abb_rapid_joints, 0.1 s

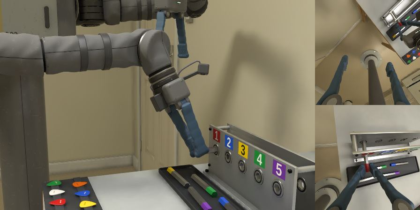R joints 69 0 -79 72 74 -86 -152, 623 152 72, 39 24 -89, 87 -39 28, 11. L joints 95 62 -77 124 -124 129 -148, 409 272 271, 0 0 -100, 24 -97 0, 124. Camera 1130 -425 313, -73 66 -18, 67 74 0
T_ROB_R: MoveAbsJ [68.7,-0.2,-79.4,72.2,73.7,-85.5,-152.1], vmax, fine, tool0;
T_ROB_R: g_MoveTo 11.5;
T_ROB_L: MoveAbsJ [95.1,61.5,-77.5,123.9,-124.5,128.8,-148.2], vmax, fine, tool0;
T_ROB_L: g_MoveTo 124.0;

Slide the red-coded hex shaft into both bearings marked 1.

T_ROB_R: MoveAbsJ [68.7,-0.8,-79.3,71.3,73.4,-85.1,-152.4], vmax, fine, tool0;
T_ROB_R: g_MoveTo 0.5;
